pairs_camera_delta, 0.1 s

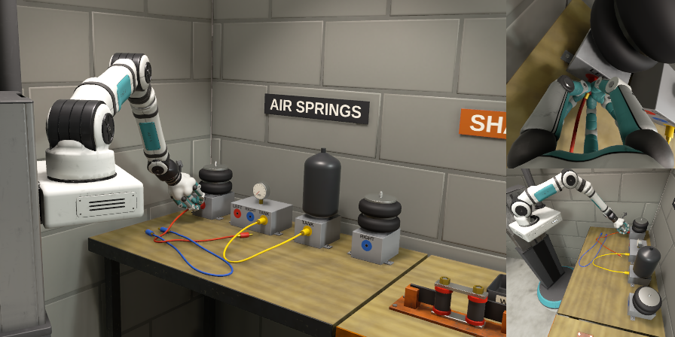R -205 124 1976, 43 58 69, 61 38 -70, 9, tips 0 -10 144, 9 -3 144, 4 9 142, -9 15 146, -16 -6 146. Base. Camera 591, 3 -98 -20

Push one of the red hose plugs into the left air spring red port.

position x=+0 y=+0 z=+1 rotation rx=+0.7 ry=+0.2 rz=-0.4 grip=-9 thumb thumb_x=+0 thumb_y=+3 thumb_z=-1 index index_x=-6 index_y=+1 index_z=-4 middle middle_x=-1 middle_y=-4 middle_z=-2 ring ring_x=+6 ring_y=-12 ring_z=-7 little little_x=+11 little_y=+5 little_z=-6 | base forward=+0 left=+0 turn_left=+0.0
